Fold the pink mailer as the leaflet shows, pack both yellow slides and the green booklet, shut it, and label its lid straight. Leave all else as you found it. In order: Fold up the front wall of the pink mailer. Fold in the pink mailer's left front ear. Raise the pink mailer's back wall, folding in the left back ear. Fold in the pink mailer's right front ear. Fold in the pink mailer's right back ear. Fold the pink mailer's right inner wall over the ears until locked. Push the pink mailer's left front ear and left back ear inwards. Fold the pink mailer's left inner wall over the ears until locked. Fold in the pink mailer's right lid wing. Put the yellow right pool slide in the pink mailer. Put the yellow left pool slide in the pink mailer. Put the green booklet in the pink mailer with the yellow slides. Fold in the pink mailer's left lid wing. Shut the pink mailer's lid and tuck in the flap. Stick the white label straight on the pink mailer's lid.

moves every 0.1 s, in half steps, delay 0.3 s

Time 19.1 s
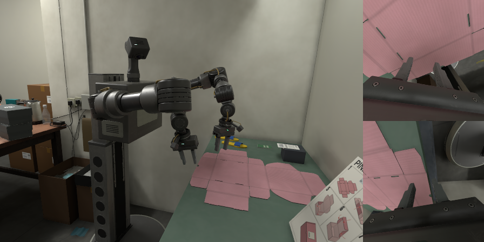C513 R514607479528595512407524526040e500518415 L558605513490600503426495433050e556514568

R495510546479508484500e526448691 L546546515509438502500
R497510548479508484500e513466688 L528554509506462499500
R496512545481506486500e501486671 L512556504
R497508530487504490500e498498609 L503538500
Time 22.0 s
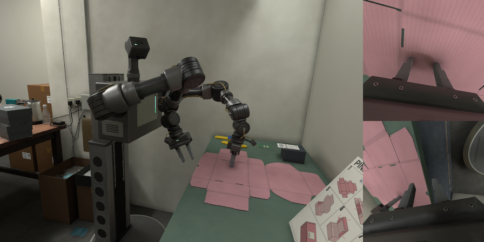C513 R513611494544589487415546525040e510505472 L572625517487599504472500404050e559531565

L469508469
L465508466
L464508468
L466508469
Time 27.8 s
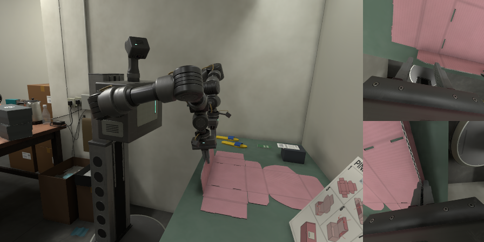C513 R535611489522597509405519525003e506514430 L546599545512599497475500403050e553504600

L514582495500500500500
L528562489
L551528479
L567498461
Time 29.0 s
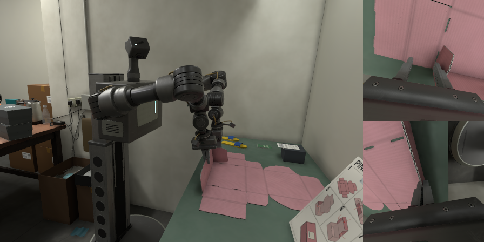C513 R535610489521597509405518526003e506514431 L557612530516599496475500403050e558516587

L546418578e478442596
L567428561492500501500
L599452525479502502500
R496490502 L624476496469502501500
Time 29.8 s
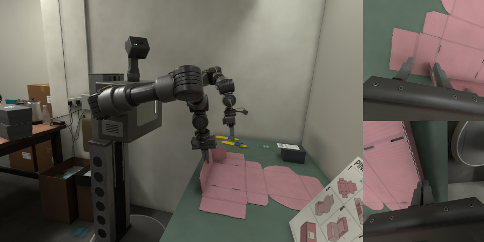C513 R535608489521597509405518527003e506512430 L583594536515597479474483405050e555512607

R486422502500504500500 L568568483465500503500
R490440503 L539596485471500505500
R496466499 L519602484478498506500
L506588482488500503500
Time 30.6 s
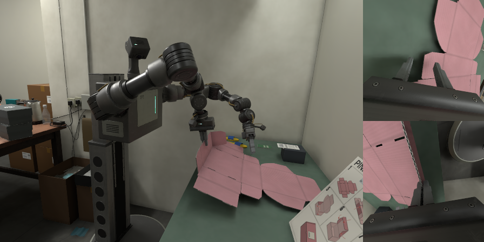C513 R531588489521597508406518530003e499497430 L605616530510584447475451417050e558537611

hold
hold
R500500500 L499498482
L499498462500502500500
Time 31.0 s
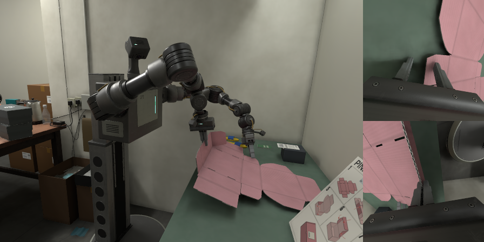C513 R531589490521597508406518530003e499497430 L604620528510584447475450417050e558540610

R500500500502500501500 L497496448500504500500
L496494449501504498500
L496478462508502496500
R500504500 L495464474518502493500
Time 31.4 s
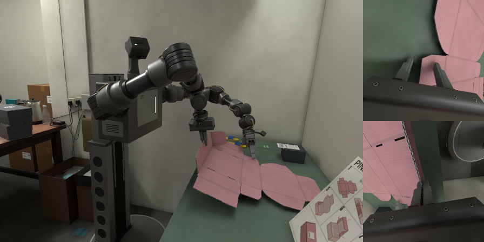C513 R531589490521597508406517530003e499497430 L604620523510584447474450417050e560540606

R504524501504498505500 L489460469529502492500
R507546500507498510500 L486468462537500491500
R511564498509498514500 L488478456541500489500
R512568497508498516500 L496488459542500487500
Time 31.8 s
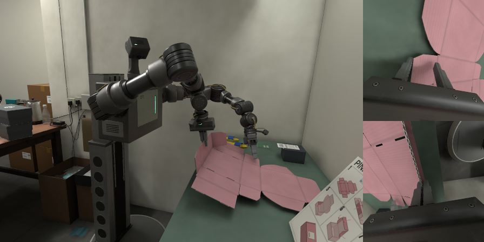C513 R531590489519598508406516531003e499498430 L603615517513589455471460413050e561534597

R510566497506498515500e520550500 L499494464542500487500
R507562500506498515500e517548500 L499494469541500489500
R503548502504496511500e514540501 L500494477527500491500
R500532500e510530500
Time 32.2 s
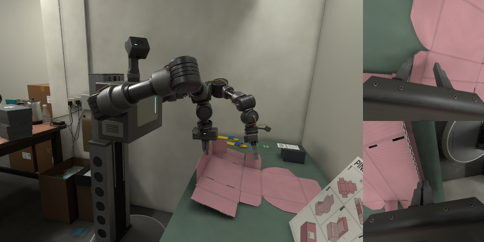C513 R533601488510599512405506532003e503506429 L602612510519595477469484406050e560527580

R499522502 L503500500503500500500
R499518504 L500500503
R500512503
hold
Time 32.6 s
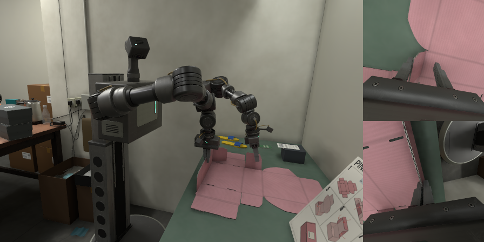C513 R534610488505599513405500531003e506515429 L602611506524597492469500405050e557525563

hold
hold
hold
hold
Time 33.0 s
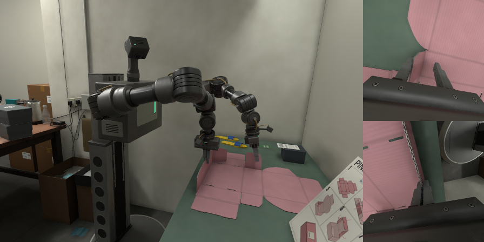C513 R534610489505599513405501531003e506515429 L602611506524597492469500405050e557525562

hold
L503502500
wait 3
R499512502 L503502492500502500460
R499514502 L504502488500504500460
R499516502 L504502488500504500460
R500518500 L504502495500502500470
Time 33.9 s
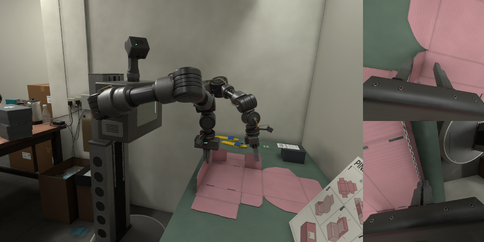C513 R534610489505599513405501531003e506515429 L602611506524597492468500405045e557525562

hold
hold
hold
hold
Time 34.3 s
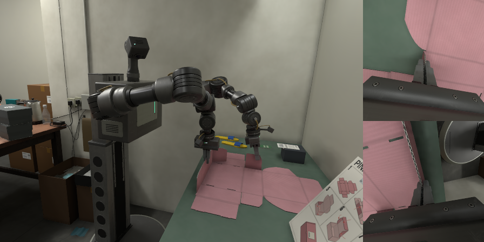C513 R534610489505599513405501531003e506515429 L602611505524597492467500406002e556525561

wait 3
L504504498
hold
hold
L490492503498500493500
L477482508495500486500e505470544
L463476512493502482500
L452478514494502485500
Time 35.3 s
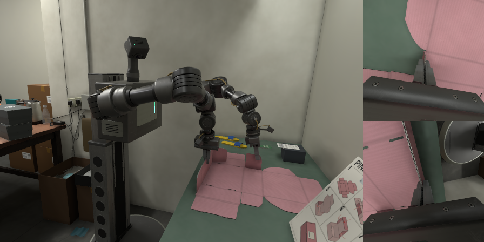C513 R534610489505599513405501531003e506515429 L602611505526596492467501406002e557524562

L446484512494504488500
R503518500 L443490509493504492500
L441496508495506494500
L438502509495506494500
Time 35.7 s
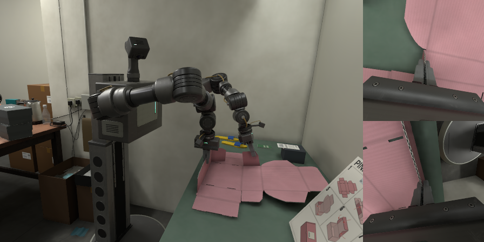C513 R534610489504599514404500530003e506515429 L596606508541590488469502405003e558519571

L440508510495506494500
L440514510495506494500
L442518511496508495500
L443526509496506495500
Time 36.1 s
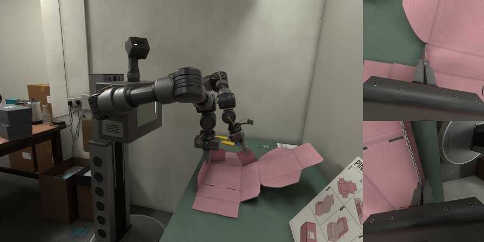C513 R534610489503599514404499530003e506515429 L589605511550585485470501405003e558517574

L448534509498506496500
L451540508498506499500e502518481
L461542505499506502500
L470542503500506503500
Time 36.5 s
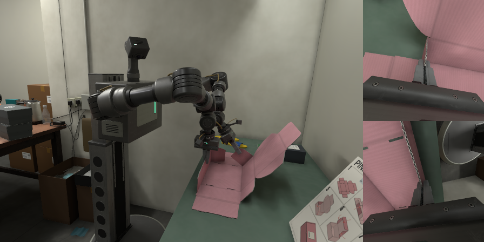C513 R533610489504599514404499529003e506515429 L579607514560578481469501405003e558519573

L476540502502506504500
L479540502501504506500
L486536499
L492528497
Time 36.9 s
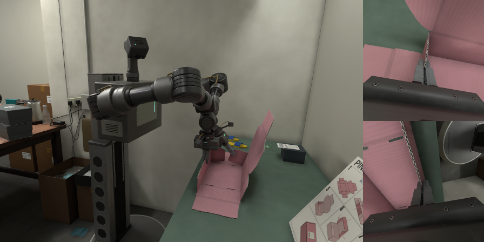C513 R533610489504599514404500530003e506515429 L574611516563575479469501405003e558520570

hold
hold
L495520496503502510500
L493522500
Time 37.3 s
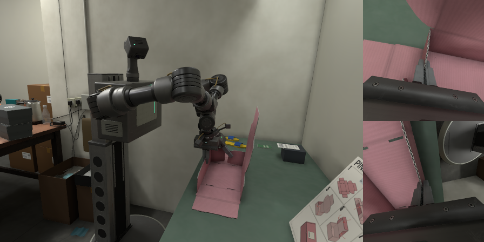C513 R533610489504599514404500530003e506515429 L572613516564574479469500405002e558523567

L489522502503500510500
L485520504503498510500
hold
hold
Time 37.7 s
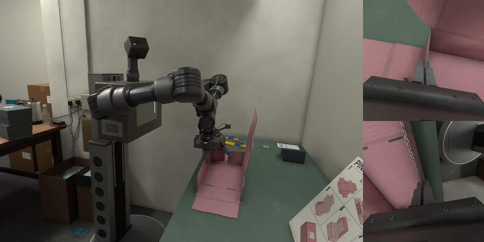C513 R533610489504599514404500530003e506515429 L571614516563575480469501405002e558522566

hold
L490514500
hold
hold
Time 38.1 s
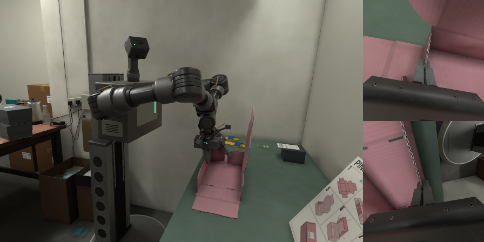C513 R533610489504599514404499529003e506515429 L570614517562577481470501405002e558522567

R506518499498502499540 L493514500
R506518499498502499540 L493516500
R506516499500502500540
R503502492498502499540 L497516500
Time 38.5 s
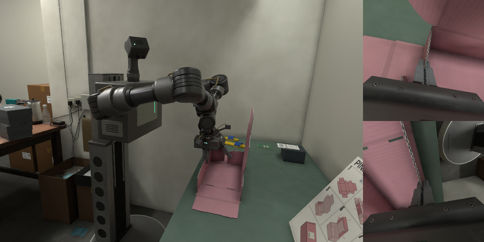C513 R533611489504599514404500529007e506515429 L570614517561577481470500405002e558522567

R505498456490502493540
R507498418482502487540
R511498393476502482540e475470466
R510498384475500484531
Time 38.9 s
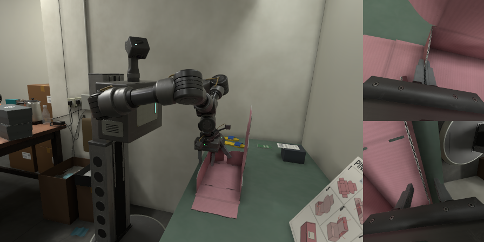C513 R534612486506599511405502530064e506516429 L570615517561577481470500405002e557522566

R500498390481500488500 L497516500
R490498394489500494500
R480500397
R484502402e450498430
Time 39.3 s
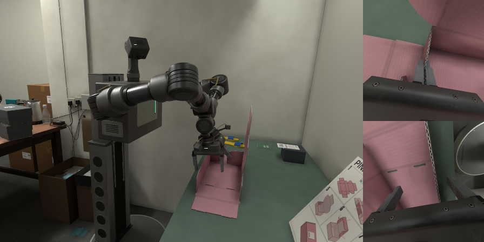C513 R535612465516599497406516529110e501512421 L570615517561577481470500405002e557522566

R515502434
R550502467
R569502505
R569502527
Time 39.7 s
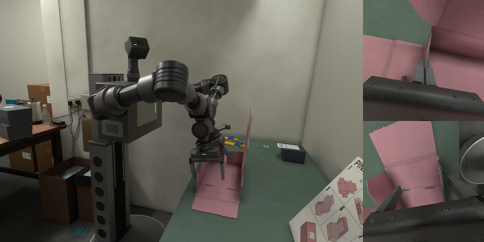C513 R532612449517598495406518529110e493511409 L570615517561577481470500405002e557522567

R556500552
R539500567
R529502577e538500566
R522502567
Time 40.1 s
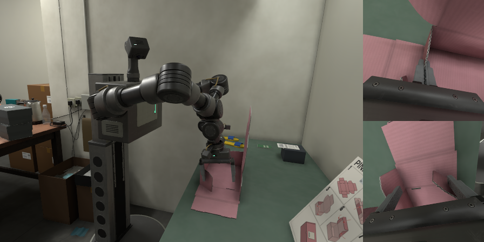C513 R545612451516599495406517529110e498513415 L569615517560578482470500405002e557522566

R504502508
R483502440503502500500
R471504393514502498500
R467508385530500497500e406520359
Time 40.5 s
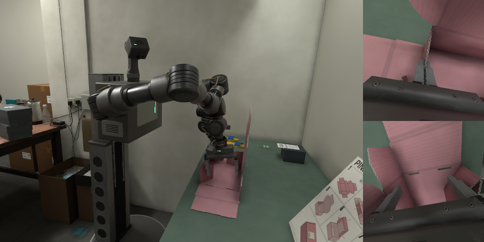C513 R549612461517598495406517529109e503513424 L569615517560578481470500405002e557522566

R468514390551498496500e375542340
R478514400563498493500e362568348
R516510422560498490500e402572398
R555504451543498490500e465556461
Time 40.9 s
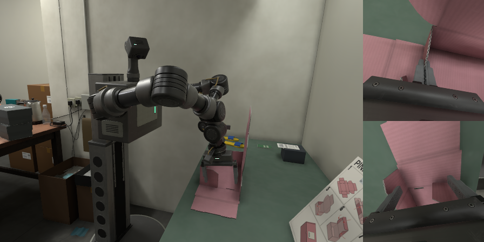C513 R543613444518598507406515531110e492515407 L569615517560578481470500405002e557522567

R561500496522500494500e512526504
R540500533
R521500551
R511502551
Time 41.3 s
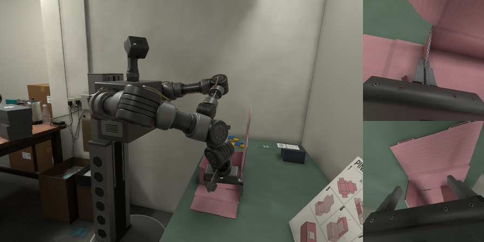C513 R548614430524588541406509534110e475528387 L569615517560578482470500405002e557522567

R486502545492500501500
R460504540482500507500
R455500546467500510500
R467500560455500513500e571442581
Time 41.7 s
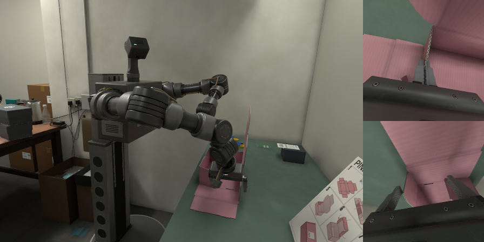C513 R550614439524588541407509535110e479528390 L569615517560578482470500405002e557522566

R494494578448498516500e604434631
R516490588448498516500
R528490589460498513500
R527494583477500508500
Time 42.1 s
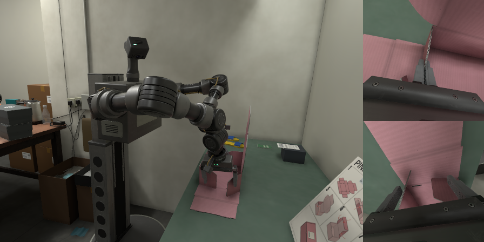C513 R543614450516597516406511532110e490518403 L569615517560578482470500405002e558522567

R525498579
R522500574
R506502555
R493502532
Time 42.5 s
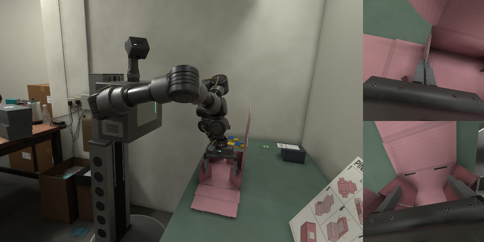C513 R548612465510599497405511530109e505514427 L569615517560578481470500405002e558522567

R509502504
R532502487e502500507
R523502472e496496492
R493502462
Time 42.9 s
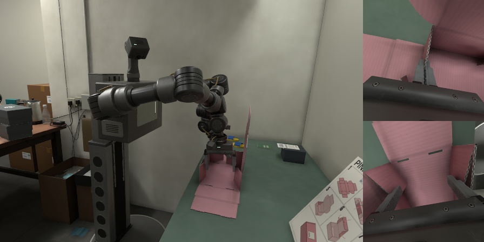C513 R548612473510599497405511530109e507515432 L569615517560578482470500405002e557522566

R470502447
R465500433502500501500
R468498423500500503500
R471498425
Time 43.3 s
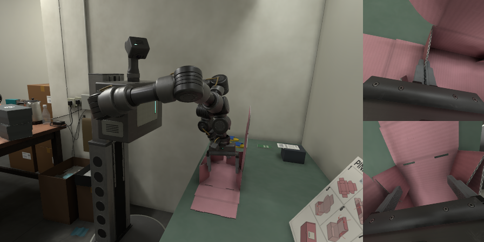C513 R549612466510599497405511530109e505514428 L569615517560578482470500405002e557522566

R483500450500500503500
R494500478
hold
hold
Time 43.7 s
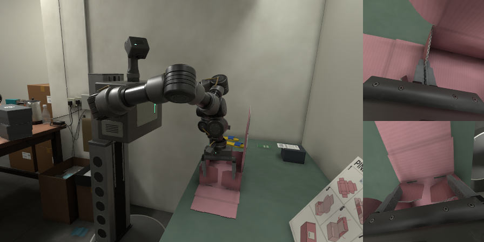C513 R543612453509600498405509530110e499514416 L569615517560578482470500405002e558522567

hold
hold
R503502500
R506504499e501494506
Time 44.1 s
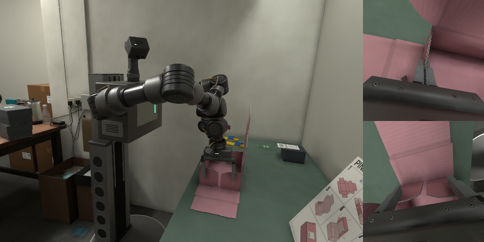C513 R542611453509600498405509530110e499514416 L569615517560578482470500405002e557522566

Re501494506
hold
hold
R473496462508500499500
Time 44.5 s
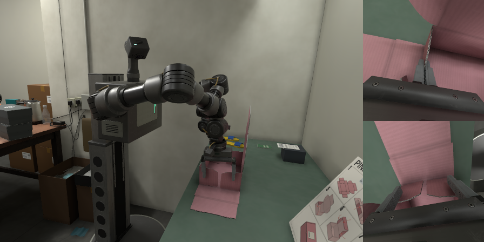C513 R543612452509600498405509530110e499513416 L569615517560578482470500405002e557522567

R445490423520500497500
R424486395525500496500
R421486392528498496500e364512365 L503514500498500499500
R424486398527498498500e361514385 L504516505486500502500
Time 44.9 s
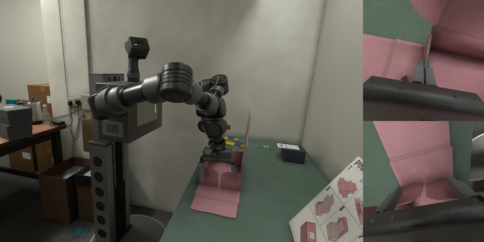C513 R540611449509600500405508530110e497513414 L569615517560578481470500405002e557522566

R425486401527500498500e356518401 L506516509476500505500
R426486399527500498500e352536413 L506514509478500503500
R430490407525500496500e363546432
R454520435
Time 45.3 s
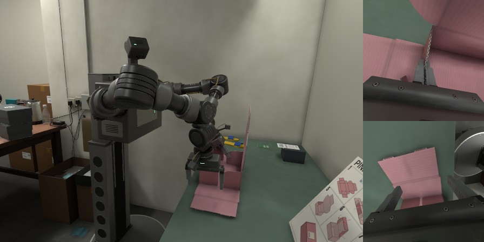C513 R522608426512597521405505531110e465516384 L569615517558578476470493405002e559524573

R480552467
R499572492
R504572501
R506560509500500500500
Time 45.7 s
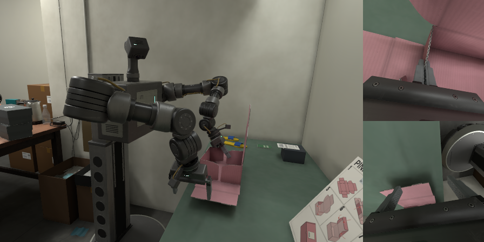C513 R512611413514594532405504531110e447524375 L569615518557578473470490405002e560525578

R507542518
R511522531
R514504541 L503514500500500497500
R514482538 L502516497509500494500
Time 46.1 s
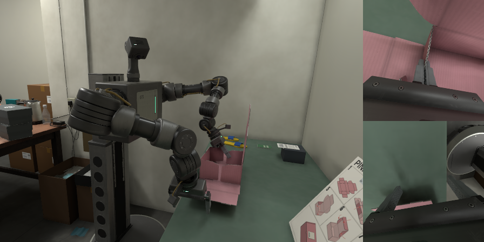C513 R513621414514594532405503531110e449529375 L569615518557578473470489405002e560525578

R511462528 L500514493522500491500
R509446527e507464508 L502514494519500492500
R511438531 L502514497509500494500
R514430541
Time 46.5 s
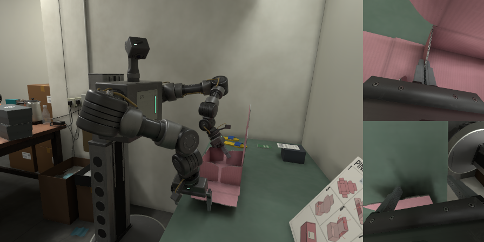C513 R514621420514594531405504532110e453530376 L569615518558578476470493405002e559524575

R517428548
R517432550
R519436554
R520442563
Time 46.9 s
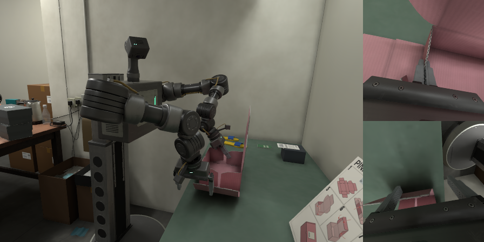C513 R517609427514594531405504532110e455523377 L569615517560578482470500405002e558522567

R522450567e539460532
R524458571e545462537
R526464575e548468539
R526474578e553478540
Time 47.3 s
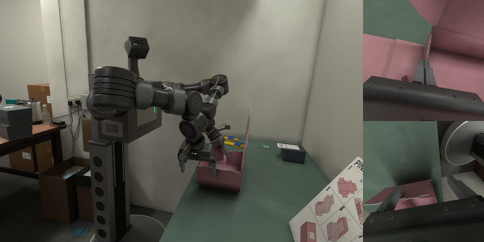C513 R520595439514594531405504532110e462514383 L569615517560578482470500405002e558523567

R525482576e551482541
R525490574499500502500e555482547
R523498570496500502500
R522508567486500505500
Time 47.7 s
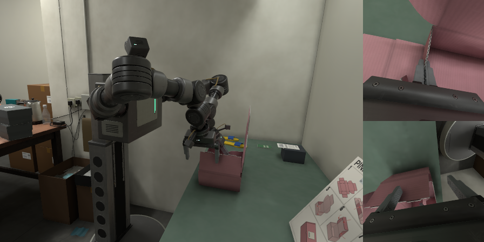C513 R525589454514594531405504531110e472508390 L569615517560578482470500405002e558522567

R521522561477498508500
R519536552478500506500
R516548542486498505500
R511558528485496506500
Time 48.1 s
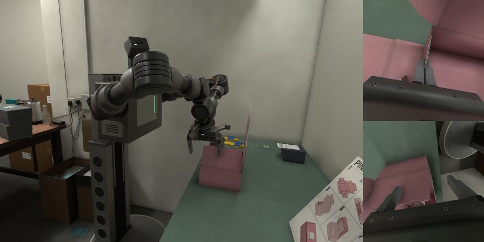C513 R528590465512596526405503532110e481506399 L569615517560578482470500405002e558523567

R508564516478492509500e556514572
R504562505474476511500
R502556494474458511500
R503546482484440508500
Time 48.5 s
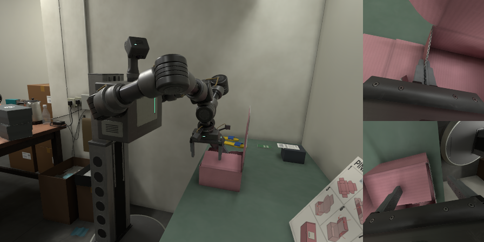C513 R531600473507599512404504529110e497507417 L569615517560578482470500405002e558523567

R505538471492428504500
R508534463498420503500e498504493
R507532460499418502500
R515532466499418502500
